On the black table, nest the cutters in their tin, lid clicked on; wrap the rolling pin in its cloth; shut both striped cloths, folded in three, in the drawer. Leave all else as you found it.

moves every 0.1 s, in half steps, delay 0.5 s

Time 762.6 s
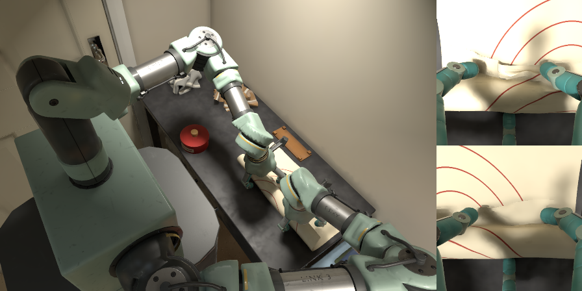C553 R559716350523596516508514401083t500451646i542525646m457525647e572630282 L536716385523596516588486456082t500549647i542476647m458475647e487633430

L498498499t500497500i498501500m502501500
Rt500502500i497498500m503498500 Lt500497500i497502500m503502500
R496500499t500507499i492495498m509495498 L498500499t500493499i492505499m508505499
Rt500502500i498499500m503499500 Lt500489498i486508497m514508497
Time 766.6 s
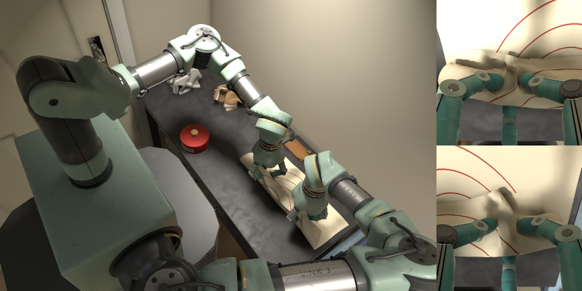C553 R560712350502600501507501400035t500473646i521511645m478512646e571626285 L537712385502600501590499457027t500523645i518493644m480489645e486632431

R506494506483500525500 L506494506485500523500
R506496506483500525500 L505496503483500522500
R504496505483500525500 L505498503482500524500t500505500i505497500m495497500
R504498505485500523500 L504498505482500524500m495497500
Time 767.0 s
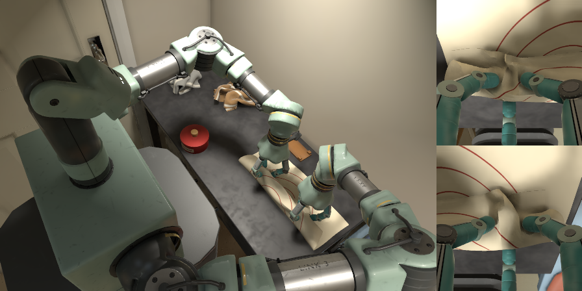C553 R561711351489599493507494400041t500471646i524514646m476514646e571626289 L537711386490599493590506456032t500525646i520488646m480488646e488632429

R503498502485500523500 L504498505485500523500m496497500
R503498502483500522500 L504498505485500523500
R503498502484500521500 L505498503486500522500
R502498504488500518500 L502498504488500518500
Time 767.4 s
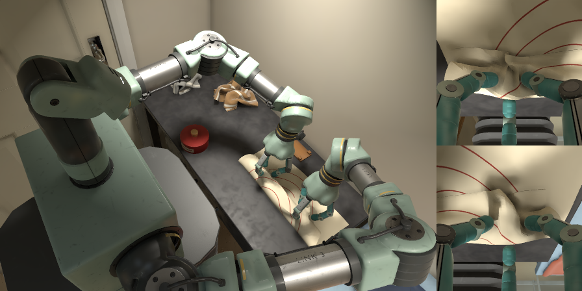C553 R562711351477596484509486401044t500470646i526515646m474515647e570627295 L538711386477596485589514456033t500525646i521488646m479488646e491633426

R501498503491500513500 L502496501491500513500
hold
R497496501
hold
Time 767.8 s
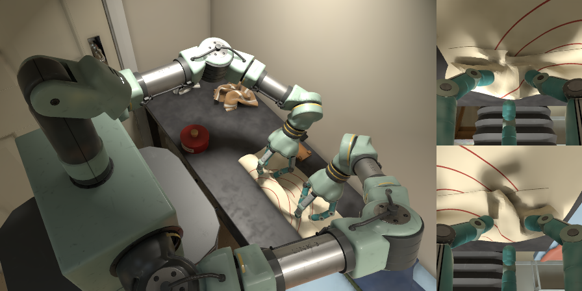C553 R562711352466591477511480403044t500470646i526515646m474515647e568629301 L539711387467592477587520454043t500530646i525485646m475485646e494635422

hold
hold
R496494499501500498500 L496494499501500498500
R496490499503500495500 L494490498503500495500
